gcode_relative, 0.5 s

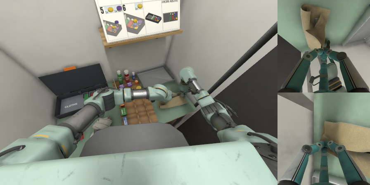R 515 -421 861, -6 -27 -96, 18 94 -28, 0, tips 0 -5 147, 6 3 148, -7 6 150. L 469 -263 918, 36 -51 -78, 76 65 -7, 0, tips 0 8 148, 6 -5 149, -3 -1 147. Base. Head -5 55. Camera 99 -9 1531, 57 -5 -82, -9 -100 0

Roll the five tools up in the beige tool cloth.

T1 G91 G1 X10.5 Y2.8 Z-10.9 A0.0 B0.0 C0.0 S34.5
T2 G91 G1 X0.0 Y0.0 Z0.0 A0.0 B0.0 C0.0 S35.2
